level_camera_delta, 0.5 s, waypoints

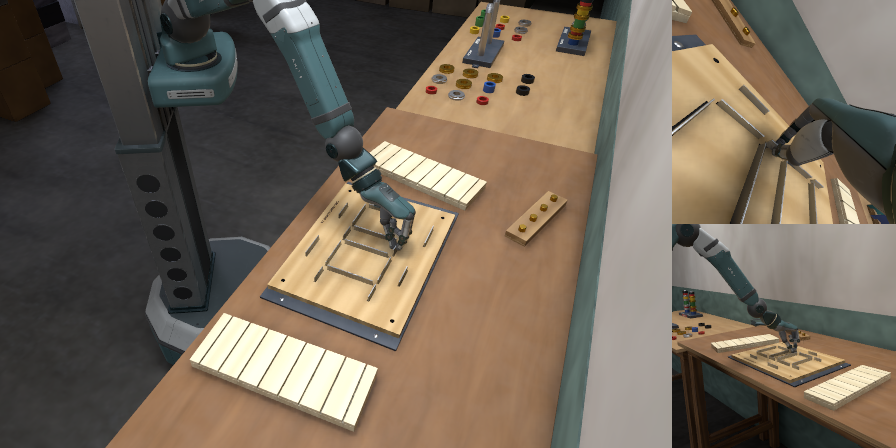R 125 733 761, 3 97 -25, 83 -17 -53, 0, tips 15 42 124, 16 54 125, 7 45 63. Base. Camera 769, 0 66 75, 100 0 0

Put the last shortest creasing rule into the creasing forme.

R500501500t500499500i500499500m500500500 B500500500
